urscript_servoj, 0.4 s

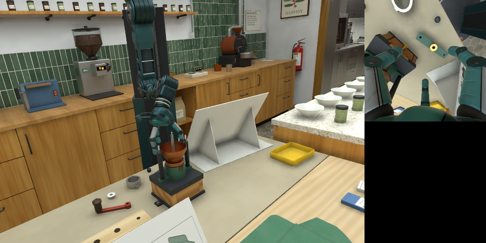R joints -22 -12 119 -33 -84 -125, 347 42 941, 1 0 -100, -80 60 -1, 107, tips 0 -62 153, 54 31 153, -53 31 153. Torso joints 835. Base. Camera 1244 65 1334, -95 6 -32, 9 99 -8
servoj([-0.3818, -0.2066, 2.0739, -0.5844, -1.4661, -2.1795])
rq_move(70)
set_thumb([0.000, -0.062, 0.153])
set_index([0.054, 0.031, 0.153])
set_middle([-0.053, 0.031, 0.153])
set_torso([0.835])
set_base([0.000, 0.000, 0.0000])

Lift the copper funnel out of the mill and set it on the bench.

servoj([-0.3246, 0.0375, 2.1592, -0.5052, -1.6750, -2.4783])
rq_move(69)
set_middle([-0.054, 0.031, 0.153])
set_base([0.000, 0.000, -0.0001])
